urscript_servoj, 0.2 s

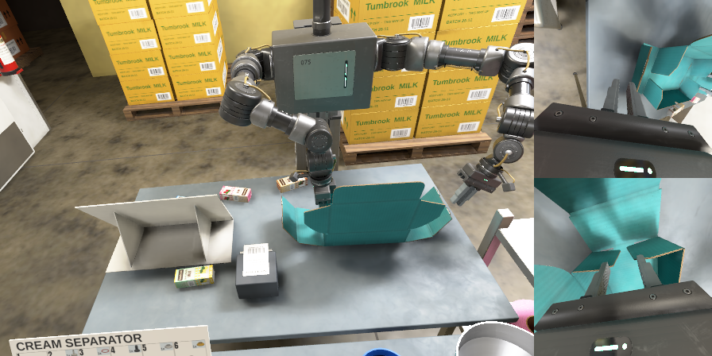R joints 98 5 -116 97 -61 5 92, 491 -42 876, 1 6 -100, -100 2 -1, 48. L joints 94 64 -114 96 -50 22 -55, 497 388 884, 8 -49 -87, -2 -87 49, 15. Torso joints 732. Base. Camera 1298 -145 1685, -77 -7 -63, -1 100 -9
servoj([1.7129, 0.0959, -2.0223, 1.6957, -1.0624, 0.0790, 1.6086]) # right
rq_move(143) # right
servoj([1.6464, 1.1247, -1.9925, 1.6793, -0.8700, 0.3802, -0.9554]) # left
rq_move(221) # left
set_torso([0.732])
set_base([0.000, 0.000, 0.0000])

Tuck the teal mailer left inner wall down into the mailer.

servoj([1.6995, 0.0919, -2.0327, 1.6745, -1.0566, 0.0821, 1.5892]) # right
rq_move(138) # right
servoj([1.6273, 1.1184, -1.9928, 1.6568, -0.8530, 0.3955, -0.9664]) # left
